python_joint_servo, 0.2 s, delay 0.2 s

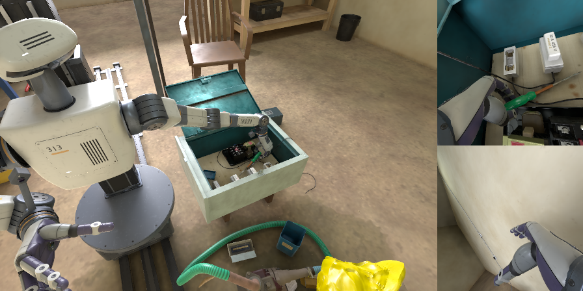R joints 132 21 -129 133 -8 -80 -154, 498 53 832, 46 89 1, 80 -43 41, 96, tips 15 -12 123, 21 106 124, 4 106 125, -13 107 122, -28 104 102. L joints -32 43 70 30 70 -67 -69, -20 752 218, -22 -24 -95, -85 -44 31, 15, tips 15 -30 124, 23 -61 125, 6 -60 125, -10 -41 59, -22 -40 54. Torso joints 260. Base. Camera 702 202 1200, -65 27 -71, 40 92 -2
right.servo_j([2.311, 0.359, -2.243, 2.327, -0.138, -1.403, -2.691])
right.gripper.move(0.096)
right.move_thumb(0.015, -0.012, 0.123)
right.move_index(0.021, 0.106, 0.124)
right.move_middle(0.004, 0.106, 0.125)
right.move_ring(-0.013, 0.107, 0.122)
right.move_little(-0.028, 0.104, 0.102)
left.servo_j([-0.565, 0.755, 1.224, 0.519, 1.220, -1.169, -1.207])
left.gripper.move(0.015)
left.move_thumb(0.015, -0.030, 0.124)
left.move_index(0.023, -0.061, 0.125)
left.move_middle(0.006, -0.060, 0.125)
left.move_ring(-0.010, -0.041, 0.059)
left.move_little(-0.022, -0.040, 0.054)
torso.move(0.260)
base.move(0.000, 0.000, 0.000)

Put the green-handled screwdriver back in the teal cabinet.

left.servo_j([-0.660, 0.655, 1.271, 0.796, 1.218, -1.216, -1.013])
left.gripper.move(0.000)
left.move_thumb(0.015, -0.038, 0.122)
left.move_index(0.023, -0.057, 0.124)
left.move_middle(0.006, -0.058, 0.124)
left.move_ring(-0.010, -0.041, 0.058)
left.move_little(-0.022, -0.042, 0.052)
